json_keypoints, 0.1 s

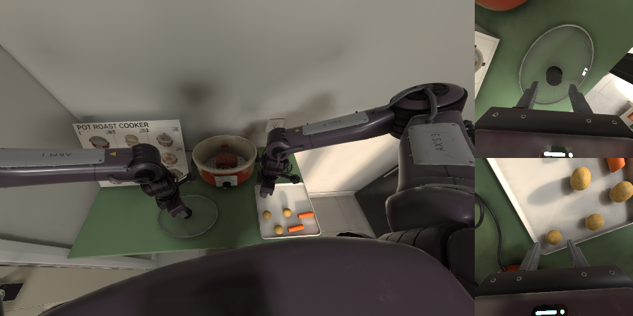R 384 -191 68, 0 0 -100, -90 44 0, 48. L 366 151 105, 0 0 -100, -93 -36 0, 56. Base. Head -12 54. Camera 128 -15 695, 57 -12 -81, -21 -98 0
{"right": {"points": [384.5, -190.4, 188.3, 414.7, -205.7, 68.3, 353.4, -175.8, 68.4]}, "left": {"points": [365.8, 151.3, 225.1, 330.6, 137.3, 105.1, 401.2, 164.8, 105.1]}, "base": [0.0, 0.0, 0.000], "head": [-0.208, 0.941]}

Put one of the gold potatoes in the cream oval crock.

{"right": {"points": [384.6, -190.4, 178.7, 414.8, -205.7, 58.6, 353.4, -175.7, 58.8]}, "left": {"points": [365.6, 151.3, 225.2, 330.4, 137.2, 105.2, 401.0, 164.7, 105.2]}, "base": [0.0, -0.1, 0.000], "head": [-0.206, 0.940]}
